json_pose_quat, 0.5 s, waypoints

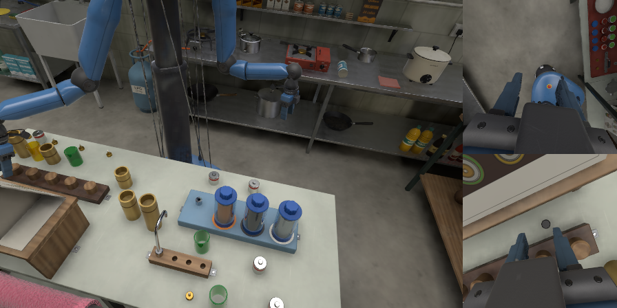R 211 -757 130, 20 -27 -94, -80 -60 0, 42. L 341 451 151, 8 3 -100, 43 -90 0, 56. Base. Camera 1162 -319 925, -62 35 -70, 44 89 6
{"right": {"position": [0.211, -0.757, 0.130], "rotation": [0.075, 0.881, -0.442, 0.153], "gripper": 0.042}, "left": {"position": [0.341, 0.451, 0.151], "rotation": [0.008, -0.975, -0.220, -0.043], "gripper": 0.056}, "base": [0.000, 0.000, 0.000]}

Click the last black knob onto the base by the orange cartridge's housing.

{"right": {"position": [0.207, -0.772, 0.122], "rotation": [0.077, 0.875, -0.453, 0.153]}}
